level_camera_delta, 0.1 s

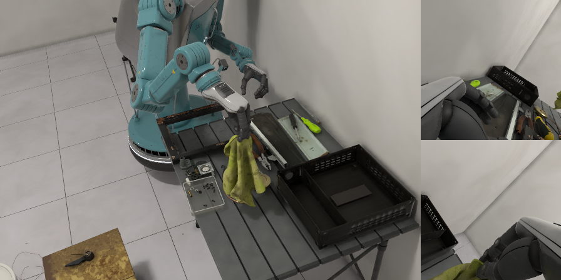R 15 636 814, 16 97 -20, 61 -25 -75, 0, tips 16 40 126, 22 53 126, 3 49 126. L 63 830 1302, -38 31 -87, -92 0 40, 32, tips 15 -23 124, 21 -70 126, 4 -70 125. Camera 906, -6 62 78, 100 10 0

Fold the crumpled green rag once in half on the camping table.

R499478500500500499501t503539478i497473486m502486492 L500480500500500500500t500500500m500499500
